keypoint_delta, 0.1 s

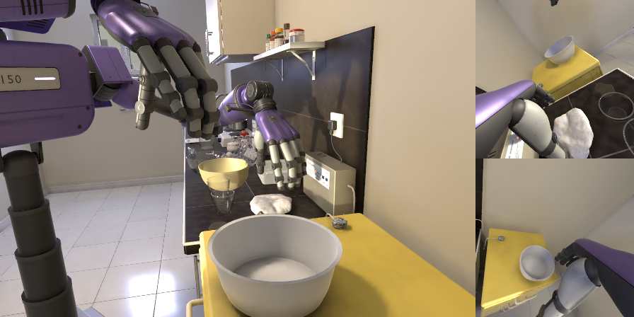R -133 73 613, 0 100 0, 81 0 -58, 168, tips 26 -18 216, 37 182 218, 7 183 219, -22 184 213, -49 181 180. L 109 339 1064, 0 100 0, -33 0 94, 168, tips 26 17 216, 37 -180 219, 2 -182 219, -22 -183 213, -49 -180 180. Camera 1367, -1 25 97, 100 4 0

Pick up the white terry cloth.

R500500500 L500514500508500480493500520t500484501i500511500m502512500r500512500l500506504
